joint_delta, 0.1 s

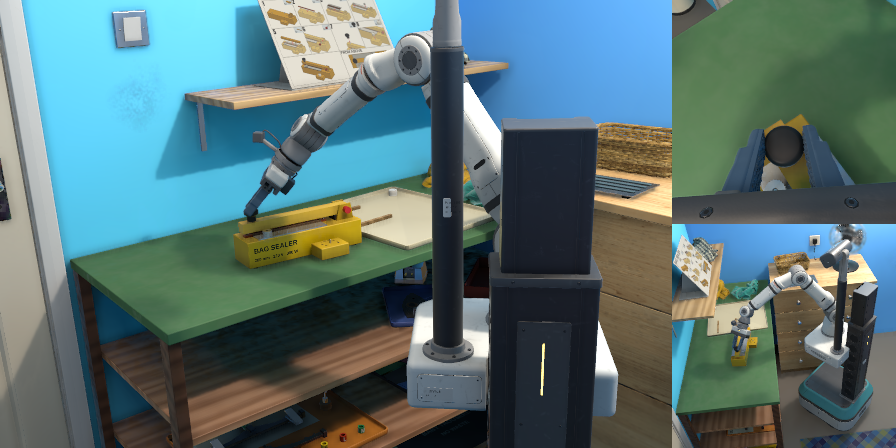R joints -57 31 93 52 35 99, 344 617 137, -11 65 -75, 99 17 0, 31. Torso joints 388. Base. Camera -1305 112 624, 94 17 -30, 17 -98 -5

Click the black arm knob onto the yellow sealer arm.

R499510501505495492469
